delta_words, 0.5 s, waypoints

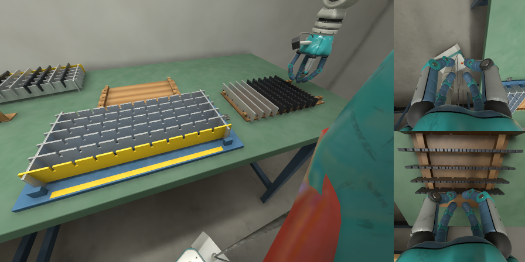R 353 205 478, -3 100 -2, 43 3 90, 19, tips 0 -16 123, 16 0 123, 0 16 124, -16 0 123. L -479 104 -123, 0 100 0, -85 0 53, 27, tips 0 20 123, 20 0 123, 0 -20 123, -20 0 123. Base. Head -44 44. Camera 269, 0 69 72, 100 0 0

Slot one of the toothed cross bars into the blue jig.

R left 1 down 27 tipaway 0 close 10t500505500i495500500m500494500r506500500 L right 0 open 1t500500500i500500500m500501500r500500501 B500500500
